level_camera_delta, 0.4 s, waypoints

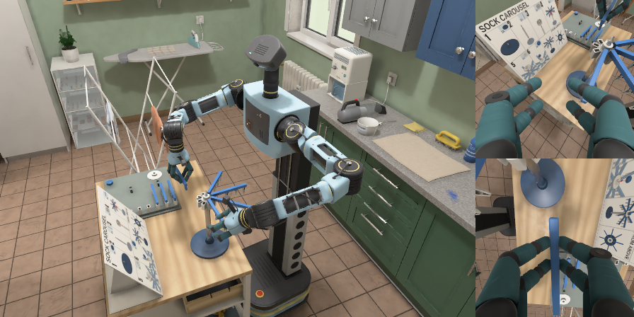R -239 880 1127, 6 100 -8, -90 2 -44, 5, tips 19 -11 130, 19 10 130, -19 11 130, -19 -11 130. L -69 826 799, -64 64 41, 54 0 84, 34, tips 18 25 131, 19 -25 131, -19 -25 131, -19 25 131. Base. Camera 1155, 0 57 82, 100 1 0

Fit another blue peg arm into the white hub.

R570467452497495501495t500521489i500469480m500469481r500530481 L500500500500500500501i500500500m500500500r500500500 B500500500
